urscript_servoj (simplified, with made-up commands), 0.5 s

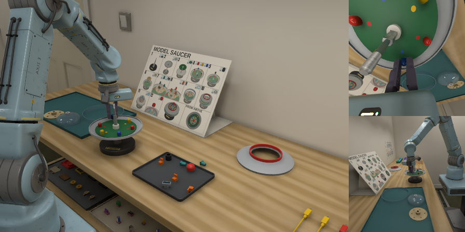R joints -35 24 -12 111 -10 56 -53, 464 190 103, -3 -4 -100, -86 50 0, 12. Torso joints 430. Base. Camera -133 -666 552, 67 62 -41, 68 -74 0
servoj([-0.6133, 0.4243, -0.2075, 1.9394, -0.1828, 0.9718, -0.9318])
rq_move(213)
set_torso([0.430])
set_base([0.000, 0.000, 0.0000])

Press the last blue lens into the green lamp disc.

servoj([-0.6107, 0.4160, -0.2058, 1.9454, -0.1757, 0.9604, -0.9320])
rq_move(255)
